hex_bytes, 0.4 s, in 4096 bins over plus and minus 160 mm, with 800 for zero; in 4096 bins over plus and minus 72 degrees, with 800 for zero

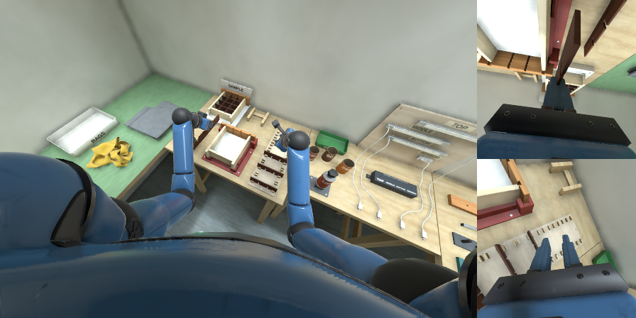R 203 612 483, -2 77 64, 62 -49 61, 25. L -150 613 584, 30 77 57, -88 0 48, 4. Base. Camera 771, 0 85 52, 100 0 0

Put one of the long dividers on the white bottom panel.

800800800800800800BB87912E87997F18017F4FEE800800800
